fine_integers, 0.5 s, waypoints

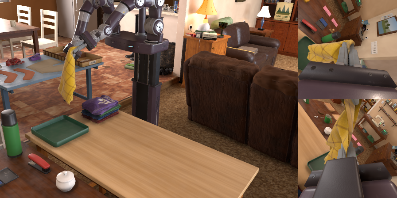R 626 -4 1234, 80 51 -31, 57 -50 66, 7. L 640 69 1315, 90 -19 -39, 19 -65 74, 7. Base. Camera 1645 1269 1711, -75 -52 -40, -58 81 5
62648,-404,123359,19305,15091,17707,656,64031,6873,131470,20762,7834,12295,683,0,0,0

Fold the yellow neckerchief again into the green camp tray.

62486,-3601,127359,17125,15633,15496,419,63012,5893,132270,18759,10212,10646,674,4,-10,0
